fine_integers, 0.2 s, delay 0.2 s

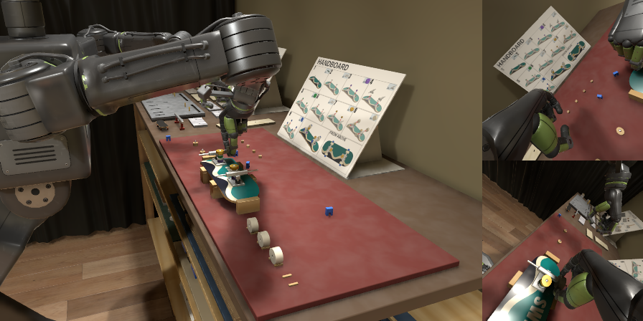R 434 76 83, -1 0 -100, 0 100 0, 13, tips 14 28 124, 15 68 125, 7 45 63, -10 43 56, -22 42 51. L 470 305 130, 0 0 -100, -94 34 0, 13, tips 18 -27 106, 18 -67 108, 6 -44 74, -10 -40 66, -21 -39 59. Base. Camera 136 -851 425, 31 88 -36, 94 -34 -1
43358,7578,8298,42,-31327,8,1320,1419,2823,12402,1494,6824,12530,666,4463,6280,-1029,4317,5605,-2186,4155,5114,47010,30493,13048,18061,-25695,37,1293,1773,-2720,10647,1774,-6676,10823,644,-4350,7406,-974,-4015,6586,-2148,-3862,5947,0,0,0

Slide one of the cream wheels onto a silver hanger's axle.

43357,7584,8301,47,-31321,6,1833,1456,2298,12403,1505,7082,12522,666,4363,6780,-1029,4117,5905,-2136,3955,5314,46989,30480,13057,18065,-25701,16,1346,1795,-2700,10646,1822,-6680,10830,645,-4383,7368,-977,-4009,6577,-2126,-3856,5950,12,-1,0
